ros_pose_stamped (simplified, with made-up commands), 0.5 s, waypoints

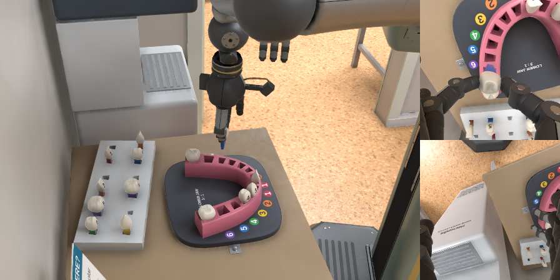R 336 -1 271, 0 0 -100, 0 100 0, 126, tips 0 -75 145, 23 74 147, 0 74 147, -23 74 147. L 428 182 140, 1 -1 -100, 8 100 -1, 18, tips 0 19 144, 23 -81 144, 0 -17 146, -23 -78 145. Camera 364 1017 790, 9 -77 -63, -99 -12 2
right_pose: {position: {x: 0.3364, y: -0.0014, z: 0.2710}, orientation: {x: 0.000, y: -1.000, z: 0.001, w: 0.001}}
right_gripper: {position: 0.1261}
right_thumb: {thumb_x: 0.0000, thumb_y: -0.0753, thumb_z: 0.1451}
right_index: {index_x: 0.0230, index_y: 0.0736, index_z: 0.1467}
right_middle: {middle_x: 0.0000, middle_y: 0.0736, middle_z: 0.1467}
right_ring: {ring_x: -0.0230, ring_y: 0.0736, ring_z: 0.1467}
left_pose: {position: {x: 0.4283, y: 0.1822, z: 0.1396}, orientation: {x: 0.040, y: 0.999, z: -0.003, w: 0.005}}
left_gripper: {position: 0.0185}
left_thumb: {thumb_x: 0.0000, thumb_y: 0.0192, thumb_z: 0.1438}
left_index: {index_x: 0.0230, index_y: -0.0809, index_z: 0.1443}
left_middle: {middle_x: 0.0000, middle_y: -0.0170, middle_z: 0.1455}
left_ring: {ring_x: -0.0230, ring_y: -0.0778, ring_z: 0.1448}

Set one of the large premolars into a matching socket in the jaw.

right_pose: {position: {x: 0.3367, y: -0.0020, z: 0.2709}, orientation: {x: 0.000, y: -1.000, z: 0.000, w: 0.000}}
left_pose: {position: {x: 0.4299, y: 0.1829, z: 0.1288}, orientation: {x: 0.041, y: 0.999, z: -0.002, w: 0.005}}
left_gripper: {position: 0.0037}
left_thumb: {thumb_x: 0.0000, thumb_y: -0.0032, thumb_z: 0.1341}
left_index: {index_x: 0.0230, index_y: -0.0810, index_z: 0.1443}
left_middle: {middle_x: 0.0000, middle_y: 0.0150, middle_z: 0.1284}
left_ring: {ring_x: -0.0230, ring_y: -0.0777, ring_z: 0.1449}
